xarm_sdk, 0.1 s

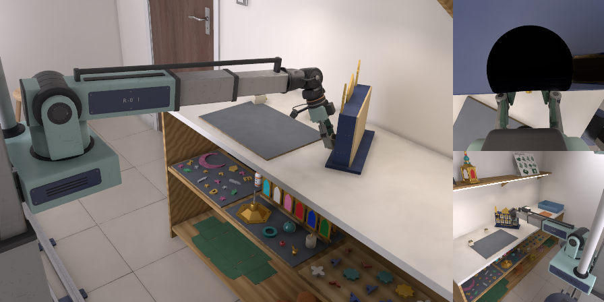R 873 -207 84, 21 -36 -91, -87 -49 0, 45. Base. Camera -218 -1088 801, 52 70 -49, 81 -59 1
arm.set_servo_cartesian([872.7, -206.6, 84.1, -179.9, -24.5, -60.5])
arm.set_gripper_position(402)
base.move(0.0, 0.0, 0.0)

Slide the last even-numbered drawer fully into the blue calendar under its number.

arm.set_servo_cartesian([872.9, -206.7, 84.0, -179.9, -24.6, -60.5])
arm.set_gripper_position(534)
base.move(0.0, 0.2, 0.0)
